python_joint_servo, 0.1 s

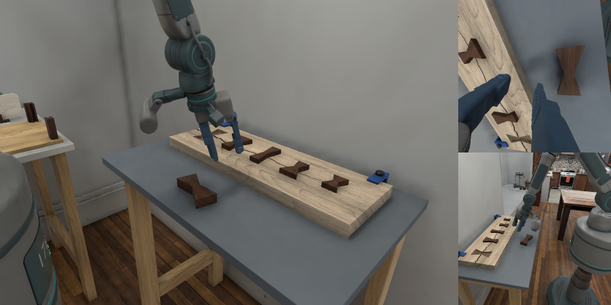R joints -17 38 120 0 5 -52, 541 153 94, 28 8 -96, -90 36 -23, 44. Torso joints 245. Base. Camera 248 -459 405, 43 80 -41, 89 -46 2
arm.servo_j([-0.291, 0.664, 2.096, -0.006, 0.082, -0.911])
arm.gripper.move(0.044)
torso.move(0.245)
base.move(0.000, 0.000, 0.000)

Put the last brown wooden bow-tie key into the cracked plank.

arm.servo_j([-0.299, 0.666, 2.092, 0.007, 0.261, -1.129])
